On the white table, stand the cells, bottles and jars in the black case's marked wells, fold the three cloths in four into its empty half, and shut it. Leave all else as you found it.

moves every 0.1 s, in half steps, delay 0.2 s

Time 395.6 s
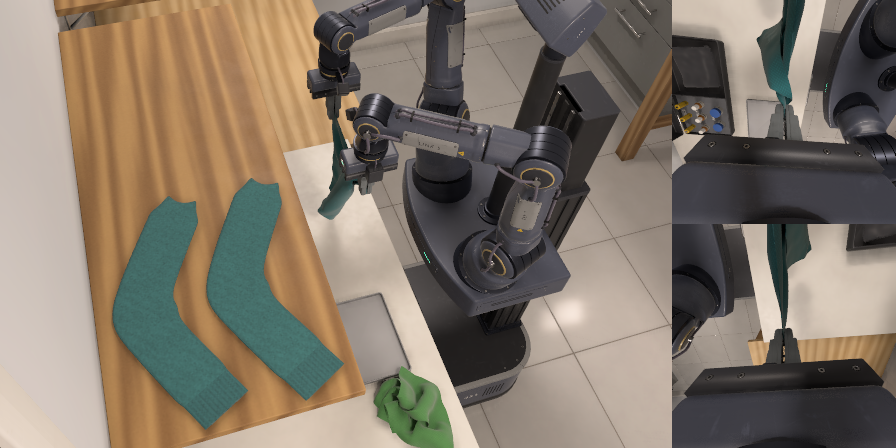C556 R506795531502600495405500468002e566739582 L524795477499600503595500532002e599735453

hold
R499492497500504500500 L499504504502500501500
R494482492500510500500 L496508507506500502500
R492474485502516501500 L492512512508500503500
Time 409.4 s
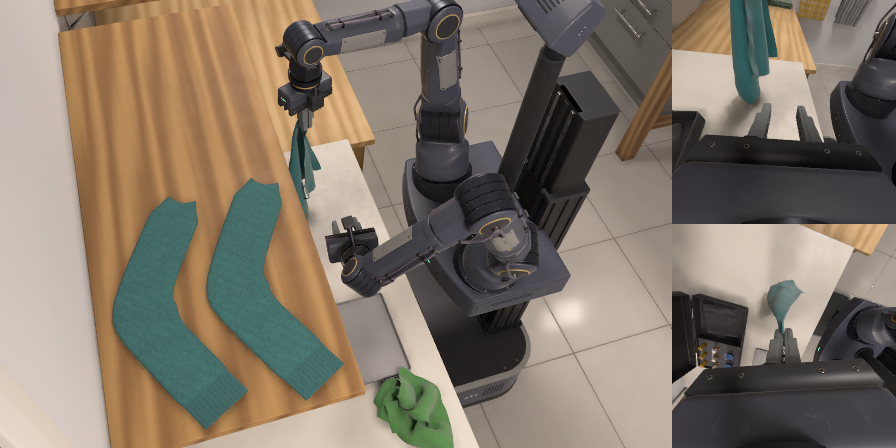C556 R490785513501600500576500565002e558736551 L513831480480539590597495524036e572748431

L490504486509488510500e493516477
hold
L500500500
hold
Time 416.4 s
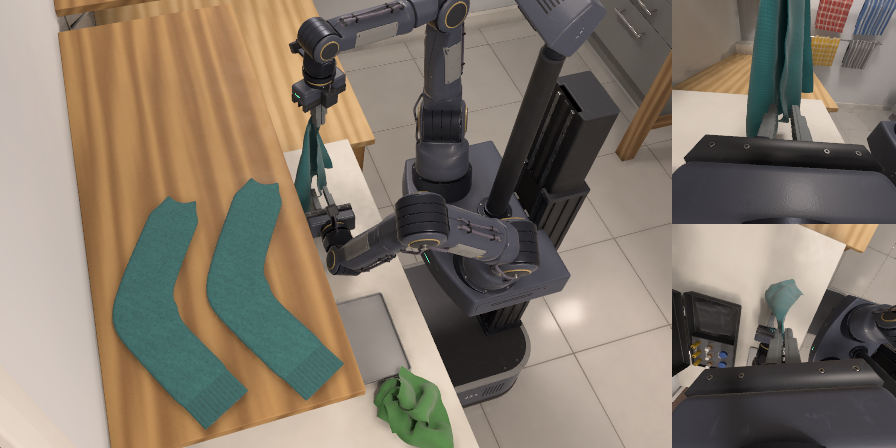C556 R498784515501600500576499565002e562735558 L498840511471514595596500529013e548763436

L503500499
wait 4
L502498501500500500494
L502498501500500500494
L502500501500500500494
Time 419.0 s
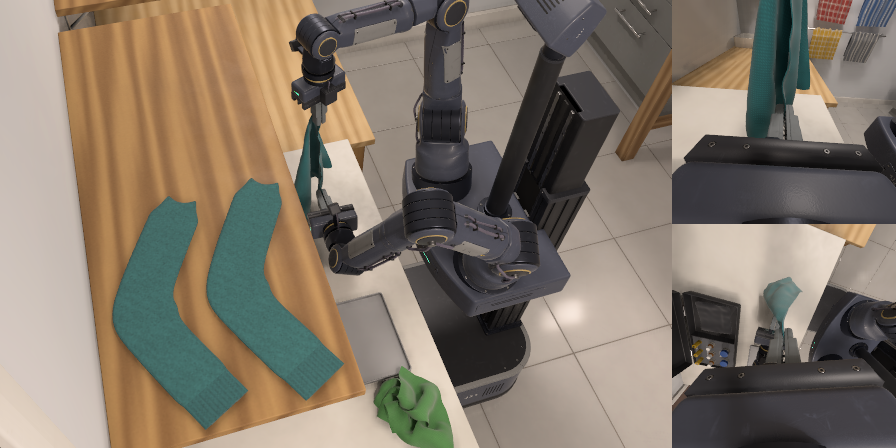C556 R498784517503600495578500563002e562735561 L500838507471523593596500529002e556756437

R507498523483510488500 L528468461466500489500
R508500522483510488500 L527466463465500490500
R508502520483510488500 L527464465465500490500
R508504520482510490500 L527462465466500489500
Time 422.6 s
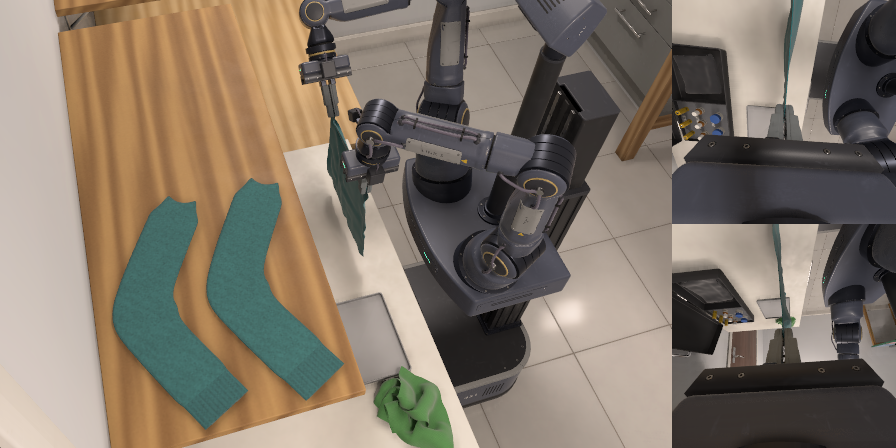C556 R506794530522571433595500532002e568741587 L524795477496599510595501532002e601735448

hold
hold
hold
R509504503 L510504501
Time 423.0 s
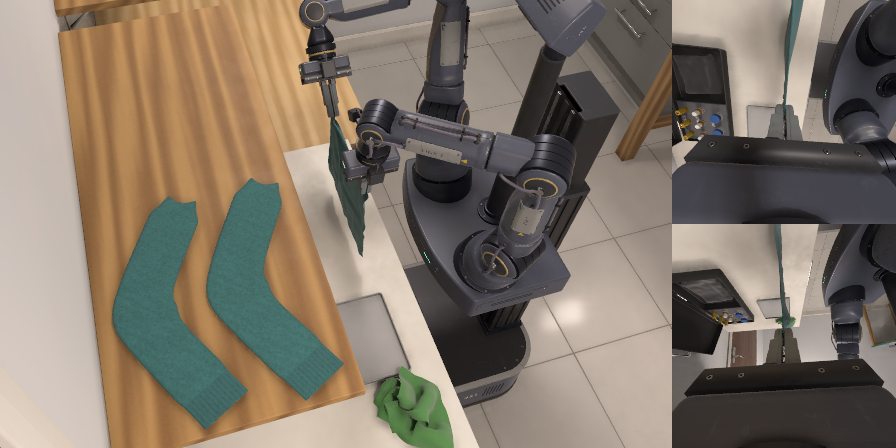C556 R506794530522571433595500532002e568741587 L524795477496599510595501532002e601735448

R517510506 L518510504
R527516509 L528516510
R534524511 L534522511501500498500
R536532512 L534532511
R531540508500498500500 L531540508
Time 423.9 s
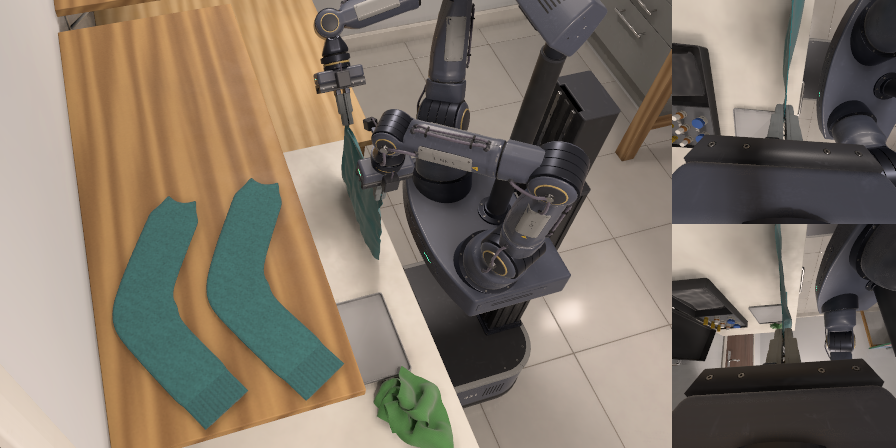C556 R514806532523570433595500532002e572743593 L532807481497599510595500532002e604736445

R455538483 L455536483
R455540485 L455538483
R456540485 L457540483
R458538486 L459538484
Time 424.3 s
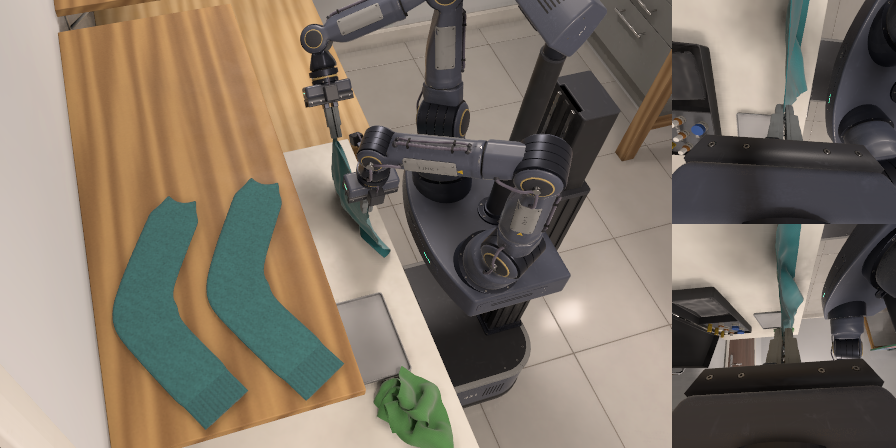C556 R505815529523571433595500533002e559737571 L523816478497599510595499532002e595736450

R458540486 L459538484
R459540484 L461540485
R459540484 L459542484e450512523
R458538486 L459540484
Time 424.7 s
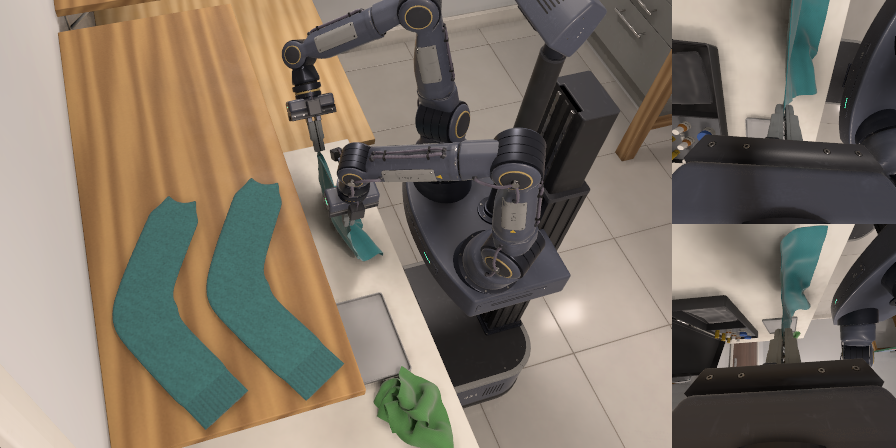C556 R496824526523570433595500533002e545740557 L513825474497599510595499532002e585737454

R460540487 L458540486
R460540487e447530463 L461540485
R458540486e449534464 L461540485
R459538484 L459538484
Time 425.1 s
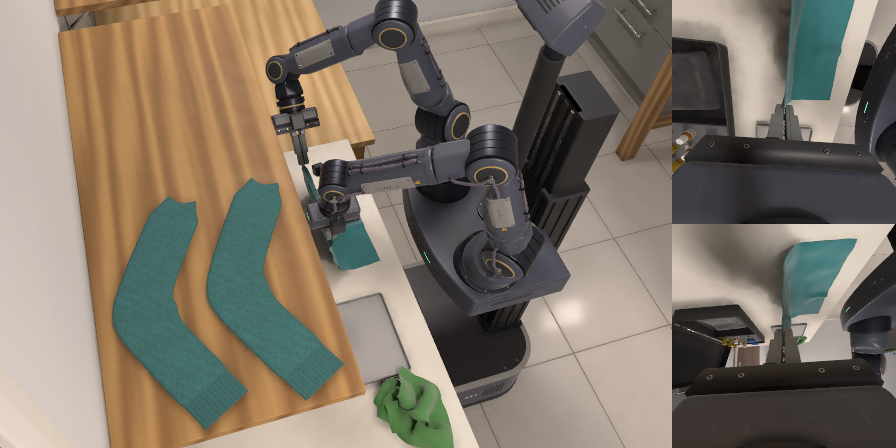C556 R487833523523570433595500533002e533746549 L504834471497599510595499532002e574741457

R458538486 L457538483
R456536485 L459538484
R456536485 L458536486
R458536486 L459534484
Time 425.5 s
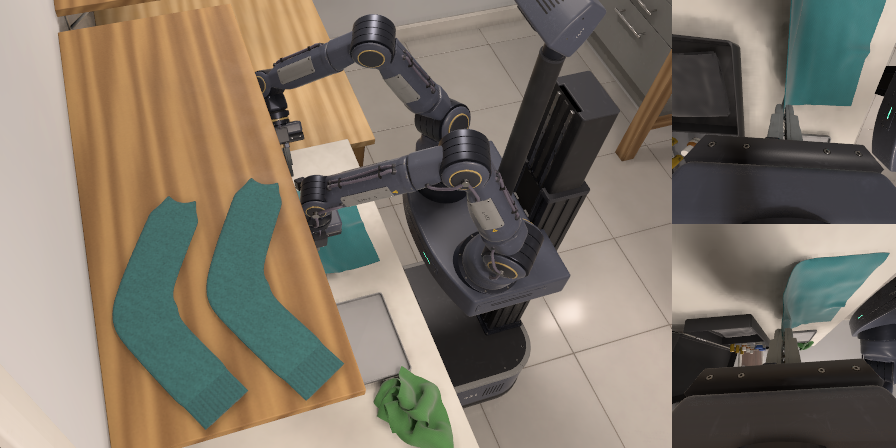C556 R477842520524570433594500533002e522754544 L494843468497599510595499532002e563747458

R463532485 L461532485
R467526487 L467528487
R475520492 L475520492
R485514495 L485514495
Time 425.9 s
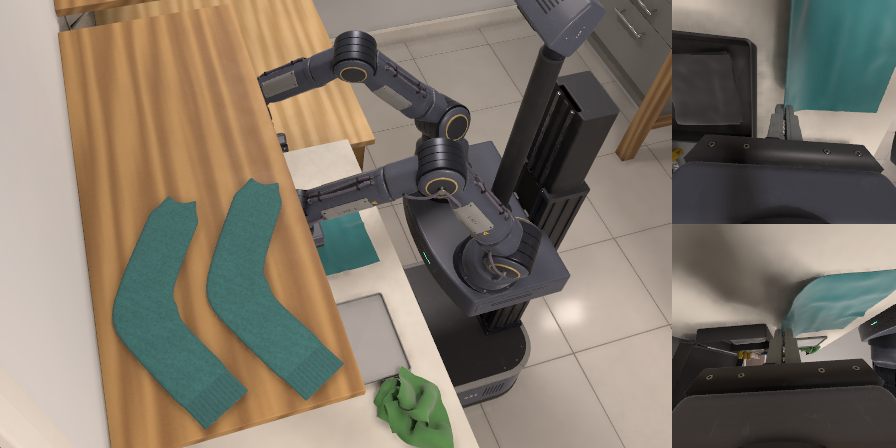C556 R468850516523570433595500533002e515762541 L485850465497599510595499532002e554753458

R492506497 L495506496
L501500498
hold
hold
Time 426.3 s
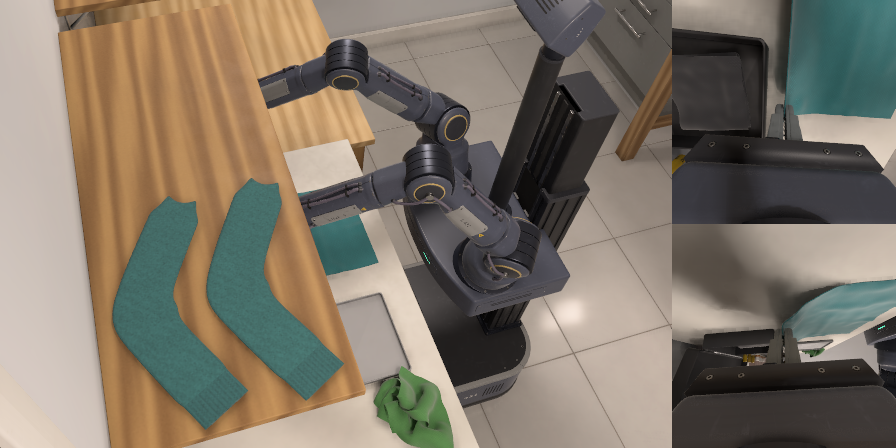C556 R464852515523570433595500532002e513764541 L482853464497599510595500532002e552755458

R508494503 L506496500
R513490504 L514492503499500502500
R521486507501500503500 L523486506499500504500
R527484507 L529482508499500504500
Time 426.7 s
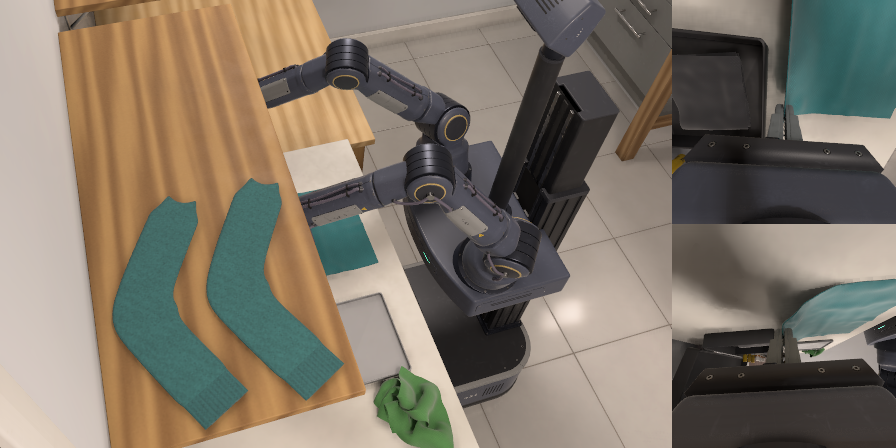C556 R465851516523570433595500532002e514763541 L483852464496599510595500532002e553754458

R535480510499500504500e525474502 L535478510499500504500
R538478513 L540478511496500505500
R542482514499500504500 L546482513496500507500
R544488513499500504500 L548488514498500506500e543474510
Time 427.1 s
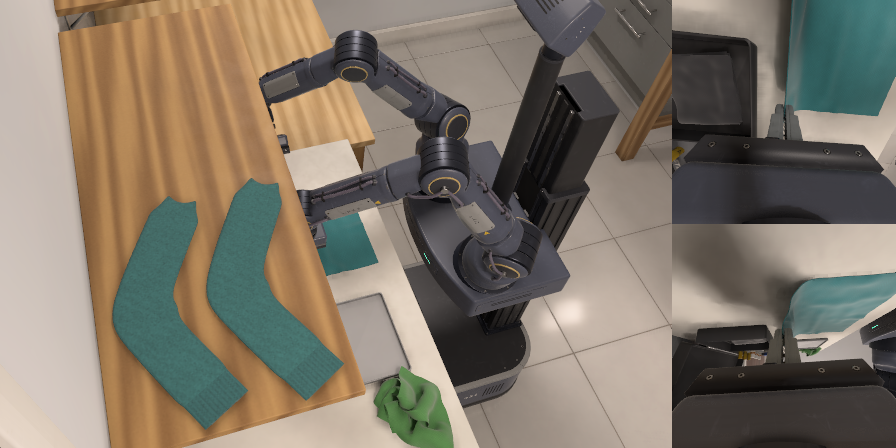C556 R472848518521571432595502532002e519757542 L490848466493599509595504532002e561748458

R546492513499500504500 L548494514498500506500
R545496515 L546496513498500506500
R545500515499500502500 L548498514497500508500
R544502513499500504500 L548500514497500508500
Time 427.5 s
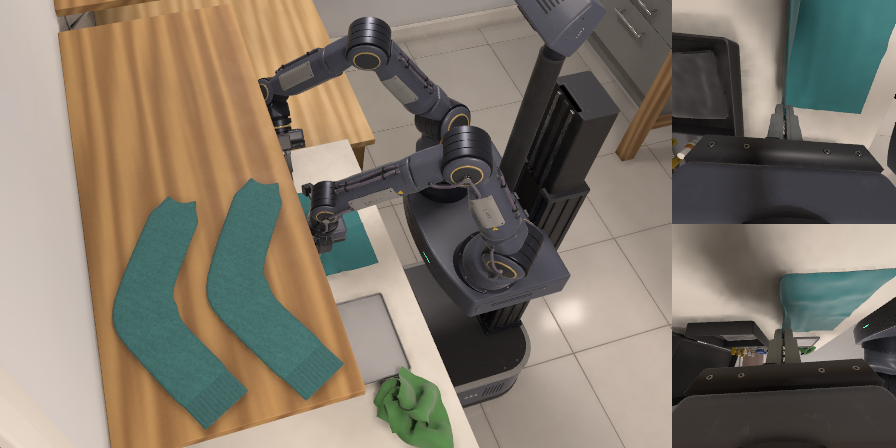C556 R481846521519570432595505532002e526751546 L500847469488599507594509532002e570743460

R544506515501500504500 L546506513498500506500
R542512514501500504500 L544512513498500506500
R542516514e508494507 L544518513498500506500
R542518514499500504500e506496506 L544520513498500506500
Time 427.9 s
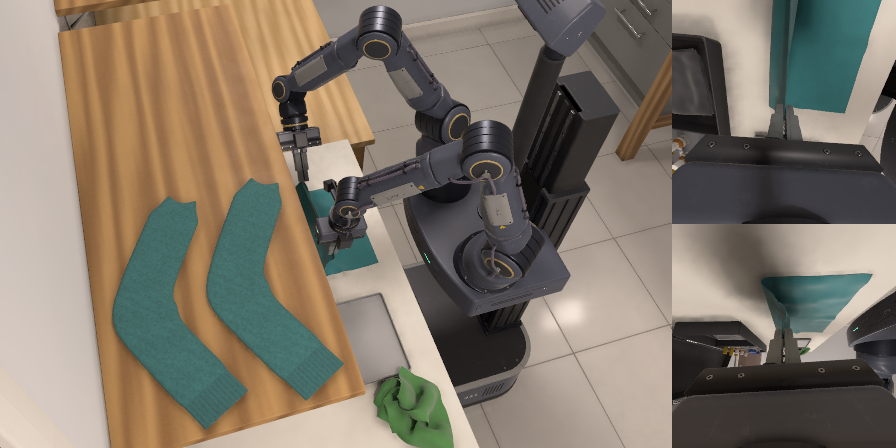C556 R491848524517570431594508532002e530748550 L509848472483598505594514532002e578740460

R540520511 L542520512498500506500
R540522513499500504500 L542520512498500506500
R540524513 L542524512496500505500
R536526512501500503500 L539526511496500505500
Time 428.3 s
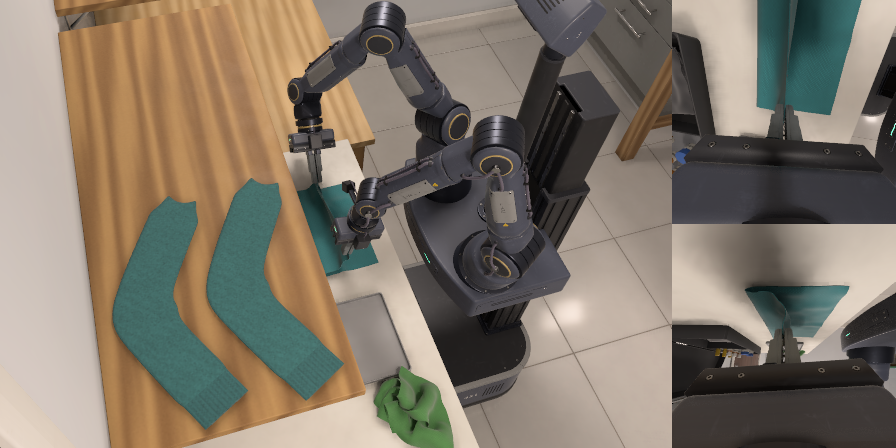C556 R499853527516570430594511532002e531747552 L518853475479598504593519532002e583738462

R532528511501500503500 L535530510498500506500
R528528510 L531528508498500506500
R525524508499500502500 L527524507499500504500
R521520507 L523522506
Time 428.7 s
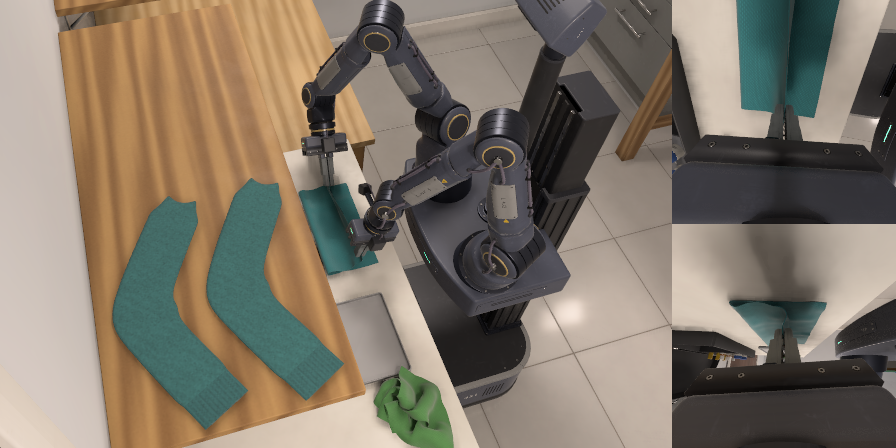C556 R506859529515570430594512532002e529748554 L526859478475597502592523531002e584738467

R518514504499500502500 L520520504499500502500
R513510504 L514516503
R509506503501500503500 L510512501499500502500
R508506503 L508508501
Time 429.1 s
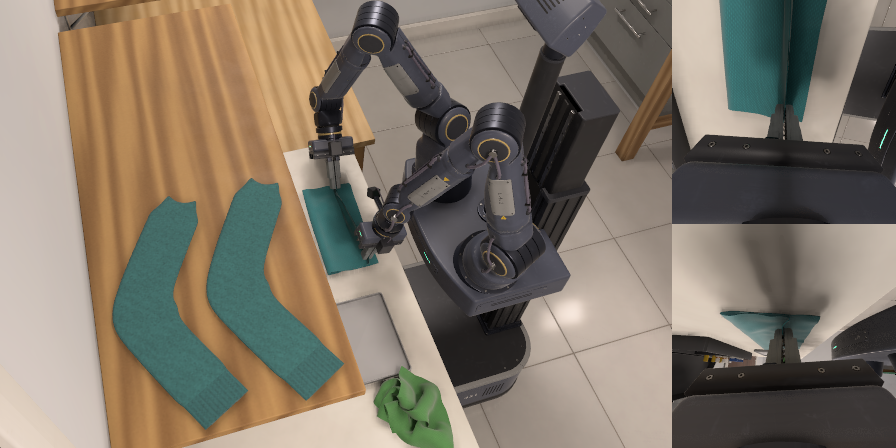C556 R510862530514570430594513532002e527749555 L529864479473596502592525531002e582739470

L506504500
hold
hold
hold
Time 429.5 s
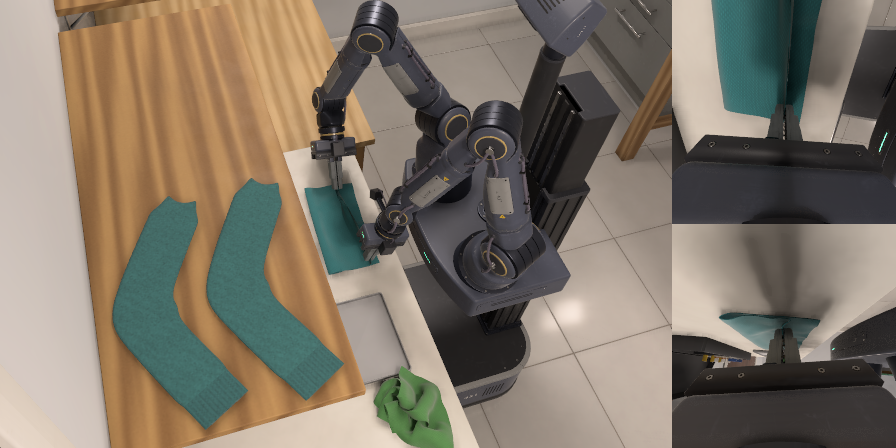C556 R510863530513570429594514532002e527749555 L530865479473596502592525531002e581739471

R504500501502500501518 L502498501499500502518
R502498501502500501532 L502496501499500502532
L503496499500500500500
R502498501501500498535 L501496498500500500540
hold
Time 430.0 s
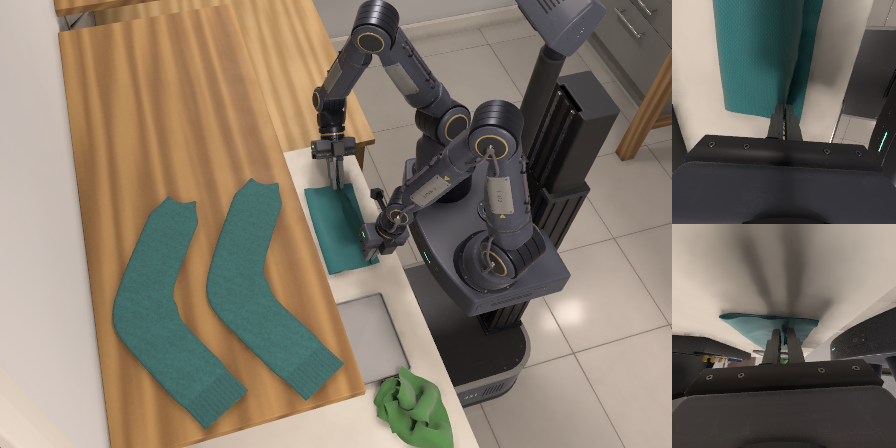C556 R510863531513570430594514532023e527749555 L530865479473596501592525531006e582739471

hold
hold
hold
hold
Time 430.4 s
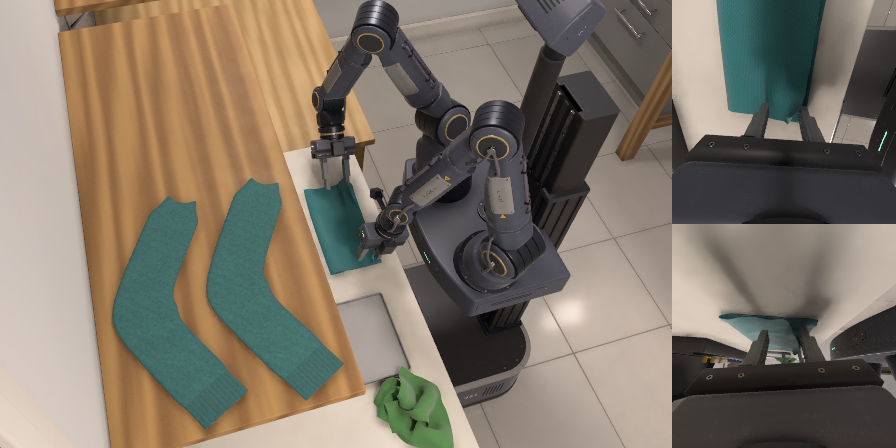C556 R510863531514570430594513532044e527749555 L530865479473596501592526531042e582739471

hold
hold
R501498496
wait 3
R504500493 L501500504
R506500487 L499500508
R509500480 L497500514
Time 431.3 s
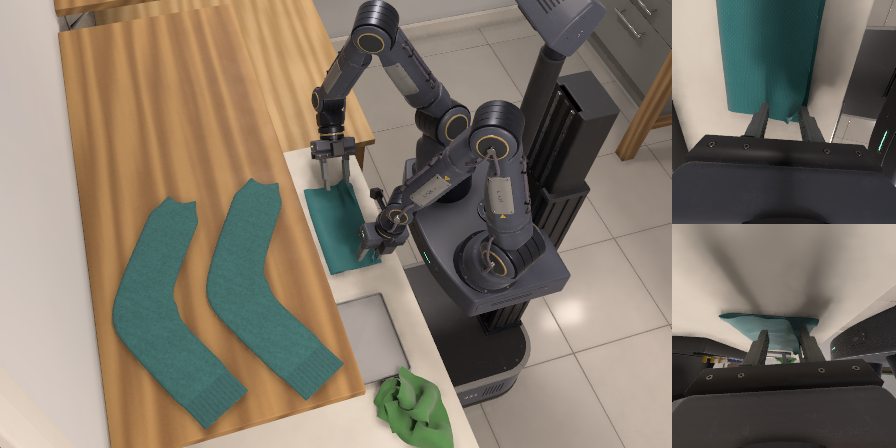C556 R510863530513570430594514532044e527749555 L530865479473596501592526531042e582739472

R513500475 L496500520
R516500478e506496487 L500500519
R518498483 L507500517
R526500492 L518500516
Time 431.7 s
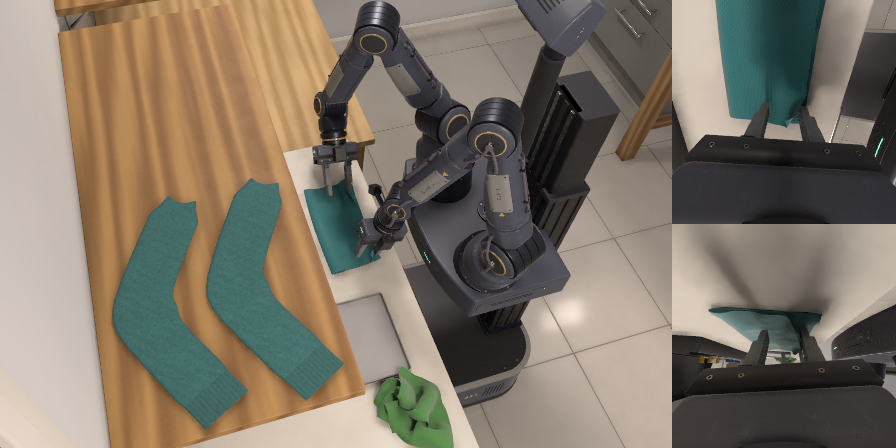C556 R512863525513570430594514532044e529748553 L529865483473596501592525531042e582739474

R530500499 L525500515
R532500505 L527498513
R529498508 L526496511
R529496508 L525496508
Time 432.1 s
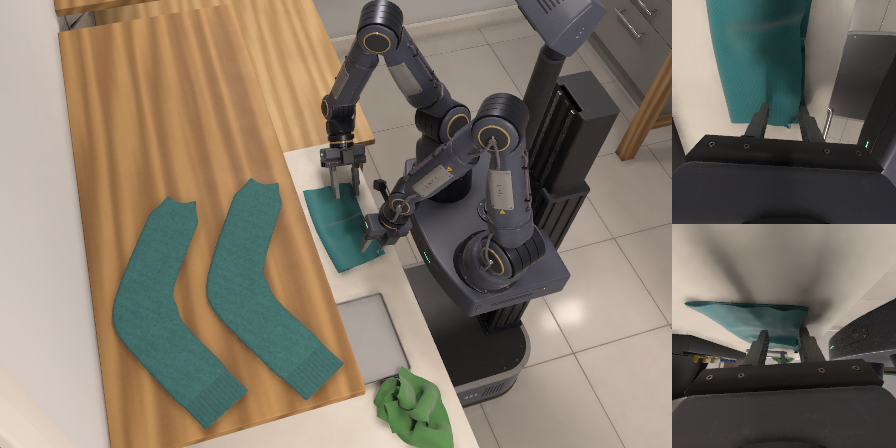C556 R518863525513570430594514531044e530747554 L534864486473596501592526531042e586739477

R529494508 L523494506
R526490511 L520490504
R520486511 L517486499
R509480511 L512480496
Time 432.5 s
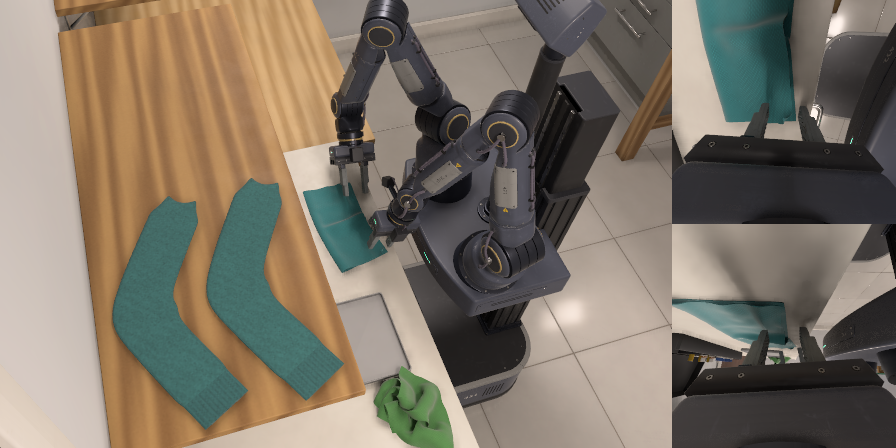C556 R524862527513570430594514531044e534745557 L538863488473596501592526531042e591738478

R502474511 L509474492
R501472511 L508472490
R501472511 L508472488e533492477
R498472512 L508470490e533492477
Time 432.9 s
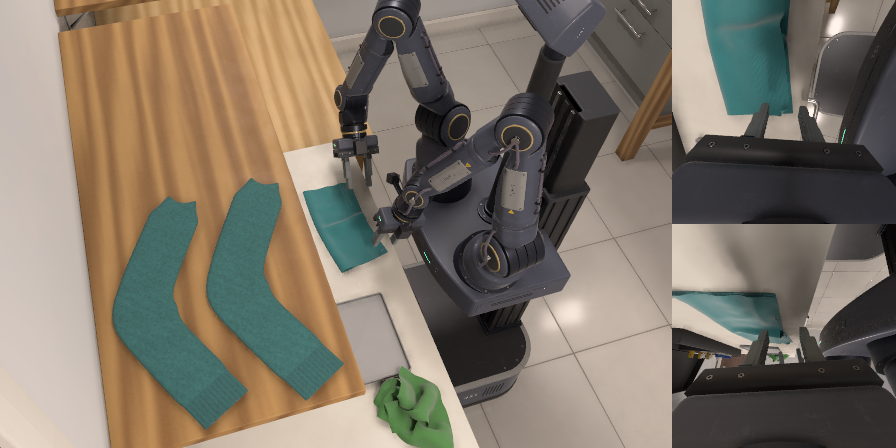C556 R525857529513570430594514531044e540742561 L540858487473596501592526531042e597736473

R498472512 L507472492e531494477
R499478510 L505476491e524496479
R500484506 L504484493e516498484
R501490503 L501492496e509498492
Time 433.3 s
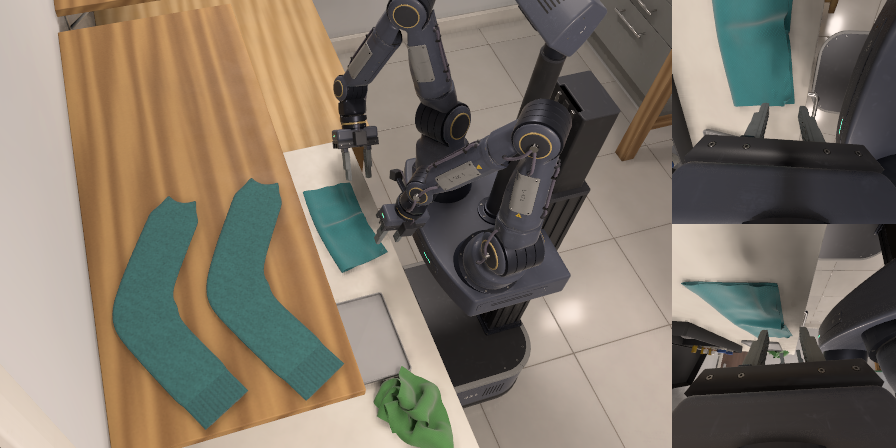C556 R524852532513570430594514531044e548740565 L541852485473596502592526531042e603735468

Le503500499
hold
L503498499
hold
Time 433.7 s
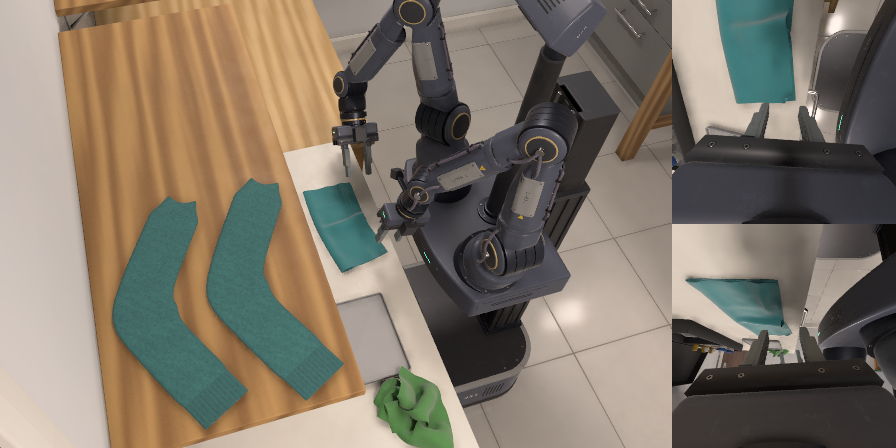C556 R524851532513570430594514532044e550739566 L541852484473596501592526531042e604735467

hold
R501498496501496503500e499498491 L501498496501498498500
R500498494505490504504e501496490 L501496492503494499500
R498498489509486505500 L501492485503490497500
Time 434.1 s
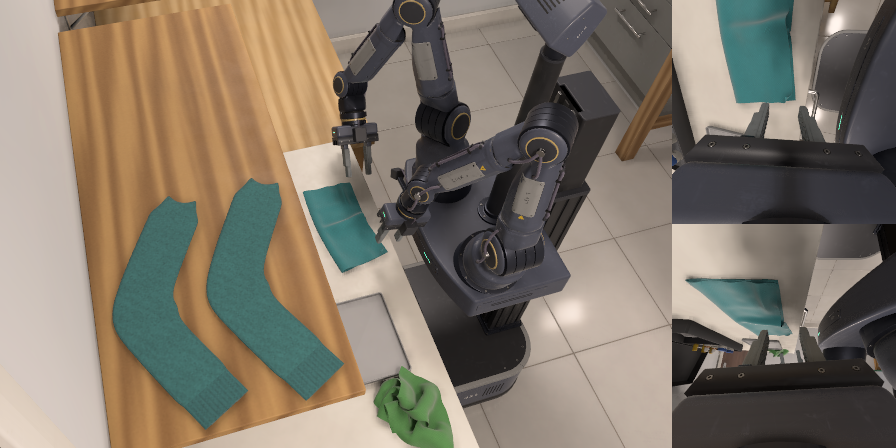C556 R524851532514570430594514533044e550739566 L541851484473596501592525531042e604735466

R498498487511482506507 L501490479504486495500
R497498484512478508500 L500488475504482493500
R495496484516476510503 L501486473504482493500
R495496484516474510500 L501486471504480493500
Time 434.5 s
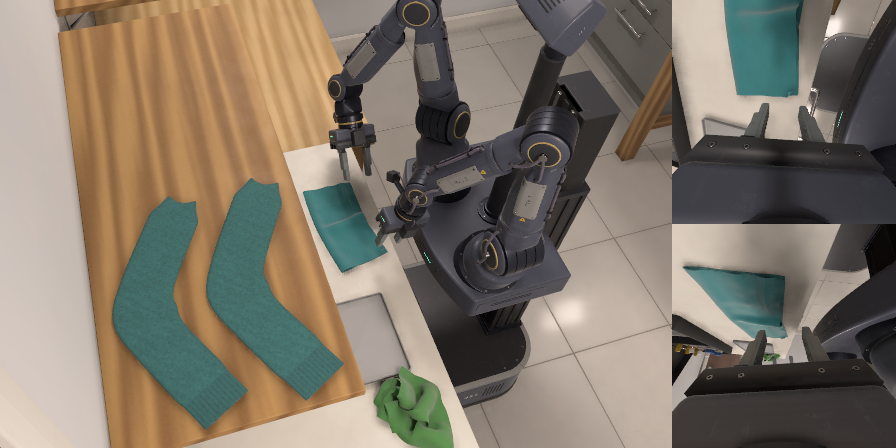C556 R523851530519576438588515546051e551738564 L541849480476597502589521541042e605734463

R496496482516472510503 L501486471504480493500
R494496481516474510500 L499486472503480492500
R494496481516474510504 L499486472503480492500
R492496485516474510500 L501486473504480493500
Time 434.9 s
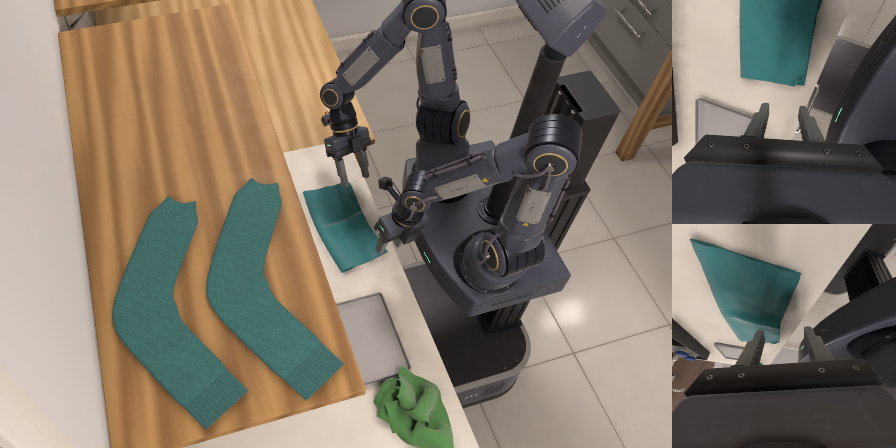C556 R521850526525585453575514564057e553737559 L541846474482598502582514555042e606734458

R495496484516472508503 L501486473504480493500
R495496484516472508500 L501486473504480493500
R493496483516474510503e510500459 L499484472504480493500e504502493
R493494483516474510500 L499484472504480493500
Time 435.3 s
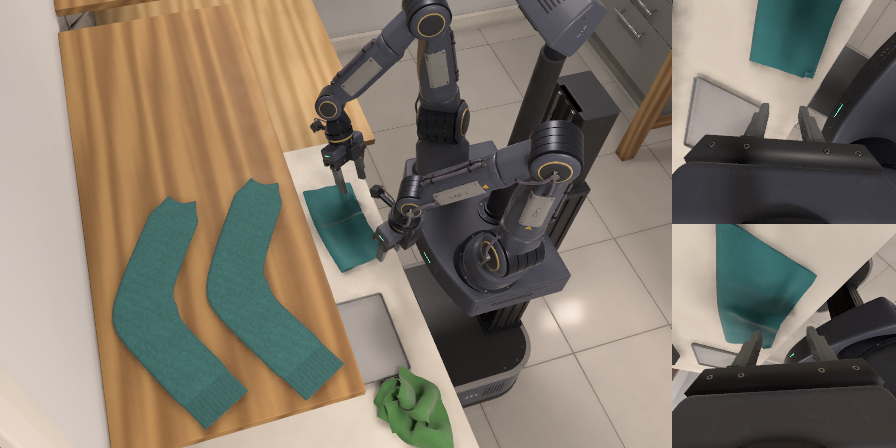C556 R520849522528591469560509580064e554737552 L540844468487599503574508567042e606734455

R492494485516472510503 L501486473504480493500
R492496485516472510500 L501486471504480493500
R493498483513472511500 L501488466503478492500
R495502484509472511500 L500490462501474496500
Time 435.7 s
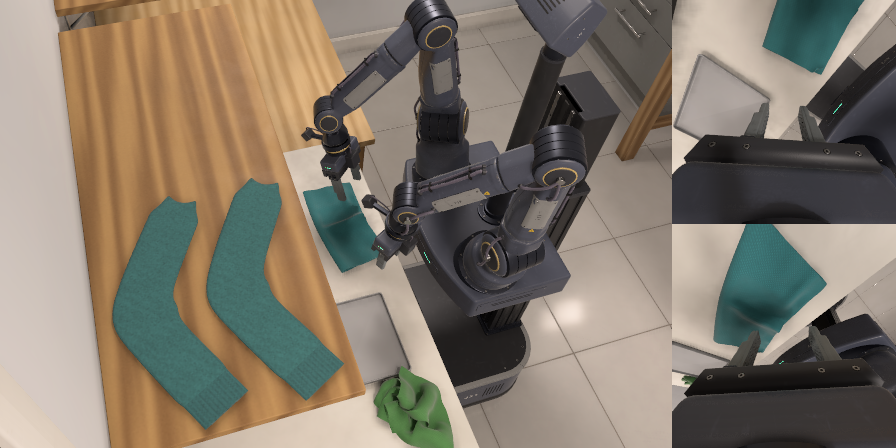C556 R518848519526596486541502591070e556737544 L540840461492600505563501578042e607735452

R495506484504470512500 L499492458501470498500
R497508484501470511500 L500492456500470500500
R497510484498470512503 L499492451500470500500
R497508484498470512500 L499494451500470500500
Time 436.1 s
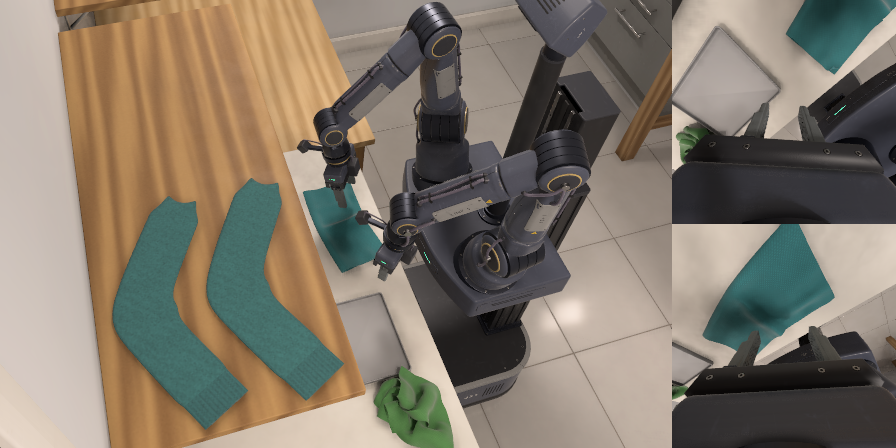C556 R516850515520598495520501598070e557738539 L539839452493600504545499589042e608735450

R498508482500470513504 L499494451498470499500e499500502
R498508482500470513500 L499492451497468501500e499498504
R497508484500470513500 L499492451497470501500e497498503
R497508484500470513500 L501494452500470500500e494500504
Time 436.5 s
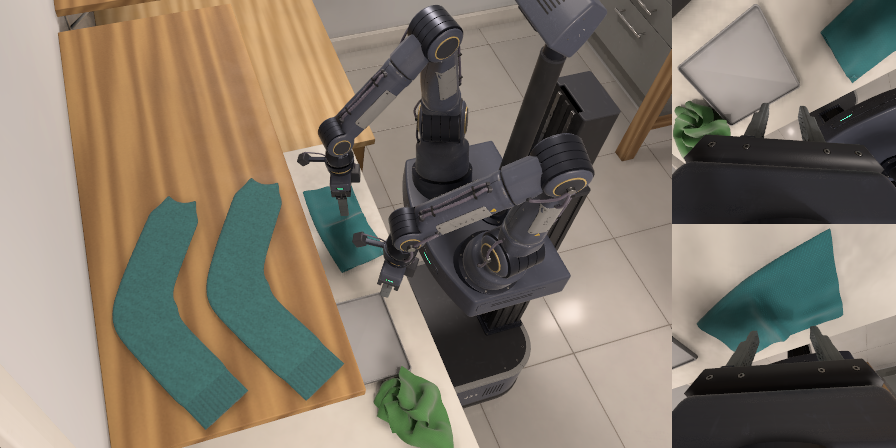C556 R515852511511599498498502600074e558738537 L539837441492600502523500597042e608735449

R498510482501470511500 L501494452500470500500e490502505
R499512485501470511500 L499494451500470500500e488500504
R498514487501472511503 L500494449498468499500
R499520489500480506500 L503496448498468499500
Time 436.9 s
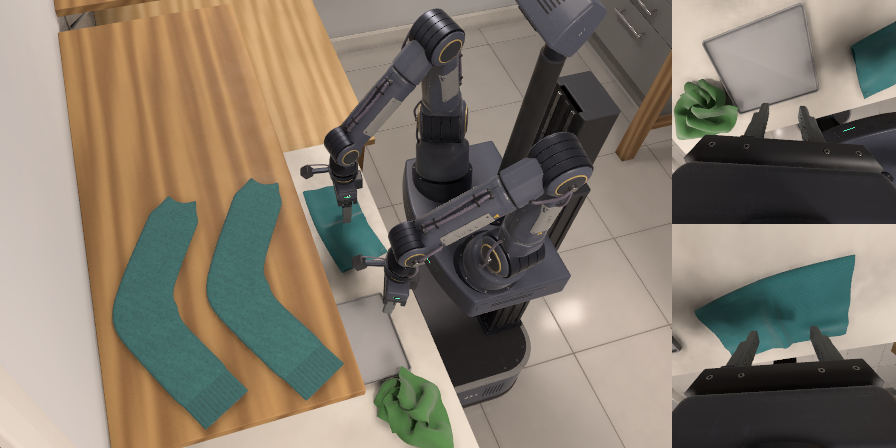C556 R514854507503600500475501597074e558738535 L539836430492600501501499600042e606735450

R501526492499486502500 L505498449500470500500
R501528496499490502500 L503498453500472500500
R503524497500492500500 L503498461498476499500
R503518499498494499500 L501498471497482501500
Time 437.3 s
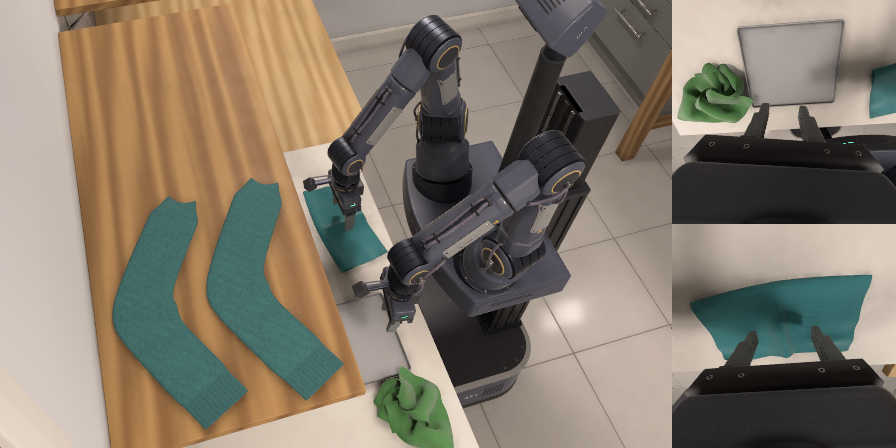C556 R514860505500600501463499593077e556740531 L539836419492600499478499597042e602735450

R501512498 L501498479499486502500
R502506501500498500500 L502498488
hold
hold
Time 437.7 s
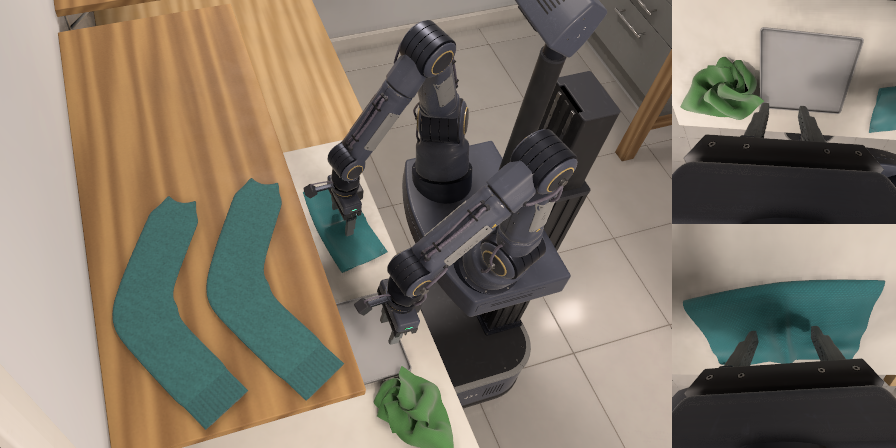C556 R514863504500600500460500592077e554741529 L539836414492600498468500595042e600735450

hold
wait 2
R501500503 L501498504
hold
hold
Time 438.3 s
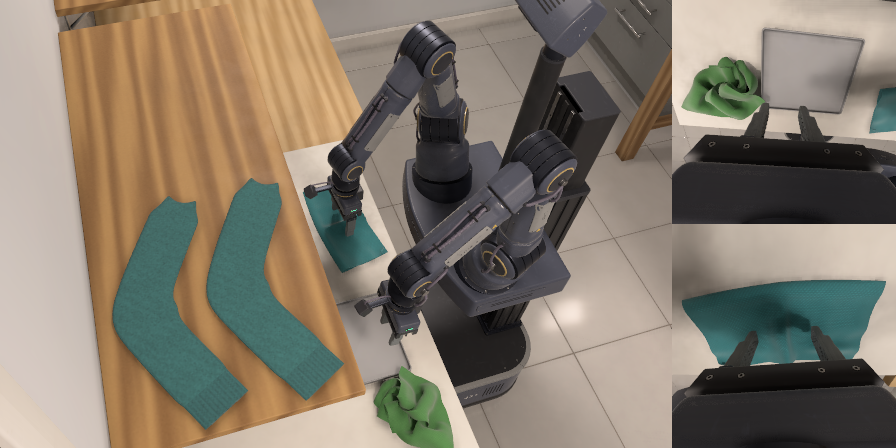C556 R514863504500600500460500592077e554741529 L539836414492600497468500595042e600735451

R501498503
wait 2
R502502501
R502506501
R501508503
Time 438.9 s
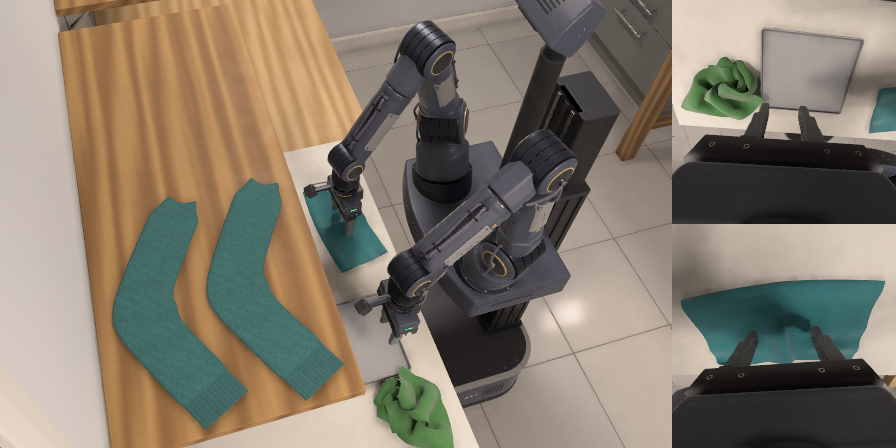C556 R514863505500600500460500592077e553741529 L539836414492600497468500595042e600735451

R501508503
R501508503
R501508503
R500508500
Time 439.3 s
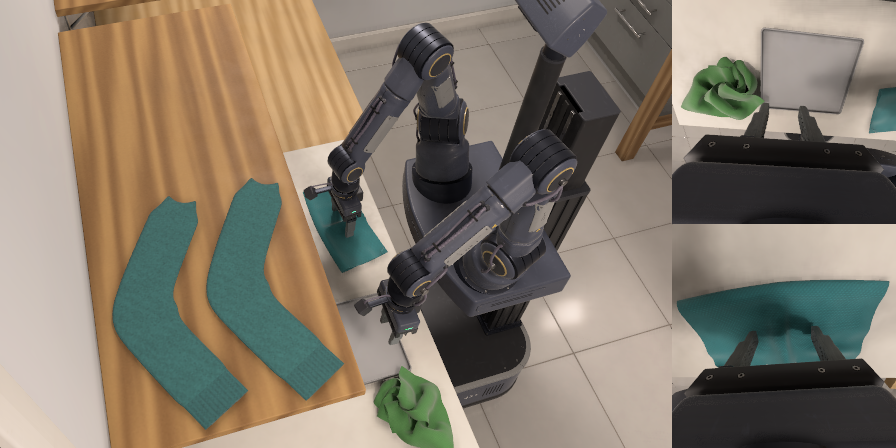C556 R514865505500600500460500592077e552742528 L539836414492600497468500595042e600735451

R500508500
R502506501
R503506503
R502498501500500500497
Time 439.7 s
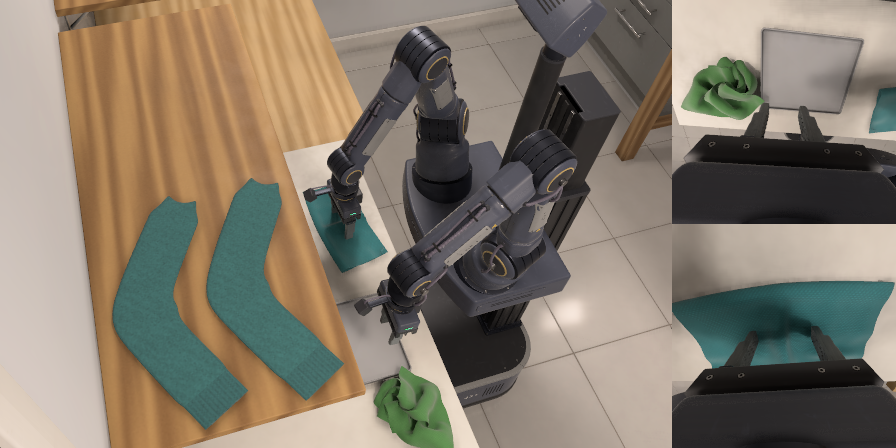C556 R514867505500600500460500592077e551743527 L539836414492600497468500595042e600735451

R502498501
hold
R501500503500500500509
hold
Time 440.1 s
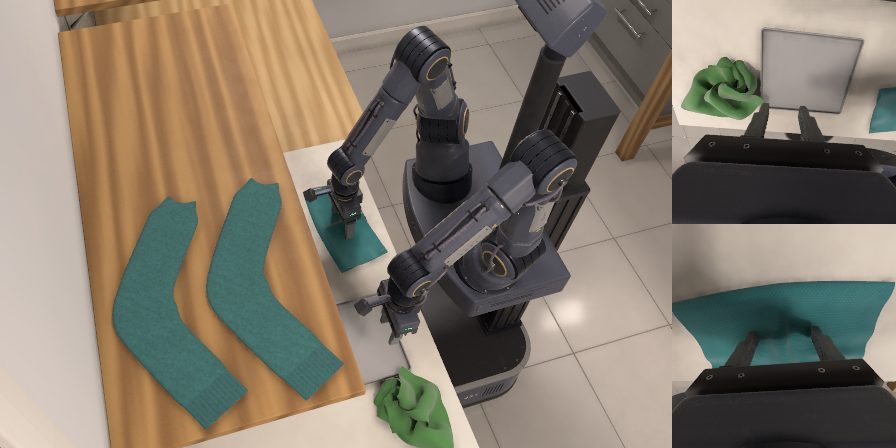C556 R514867505500600500460500592074e551743527 L539836414492600497468500595042e600735451

hold
hold
hold
R502502501
R502504501
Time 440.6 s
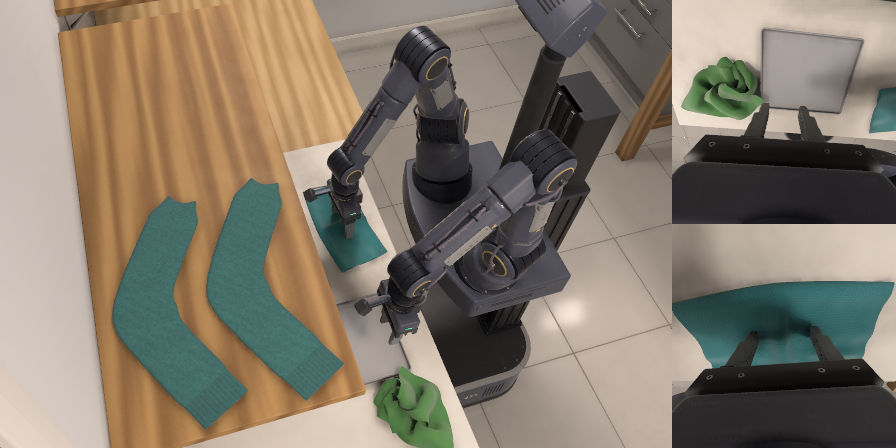C556 R514867505500600500460500592076e551743527 L539836414492600497468500595042e600735451

R502504501500500500493
hold
hold
R501504503500500500504
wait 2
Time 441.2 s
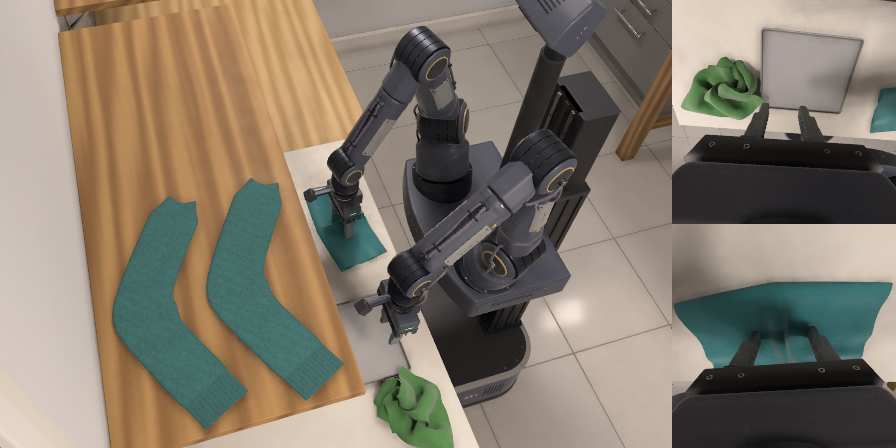C556 R514867505500600500460500592069e551743527 L539836414492600497468500595042e600735451

R501504503500500500493
hold
R503502503500500500492
hold
R502504501
hold
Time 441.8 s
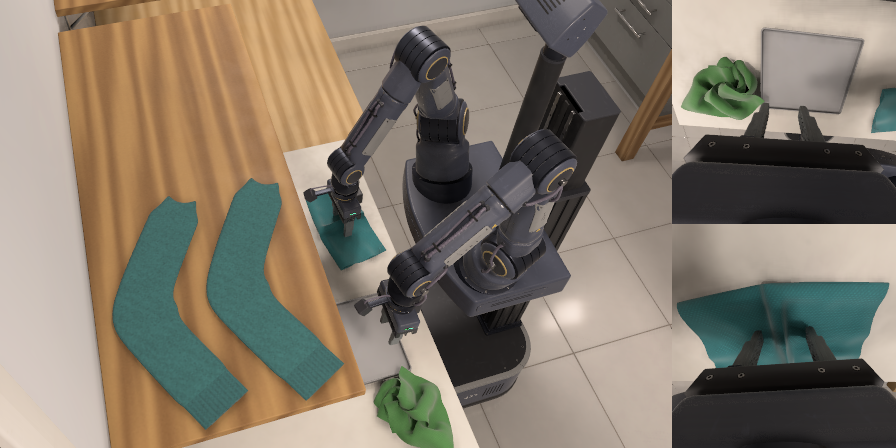C556 R514867505500600500460500592062e551743527 L539836414492600497468500595042e600735451

R501504503500500500492
hold
hold
hold
R501504503500500500491
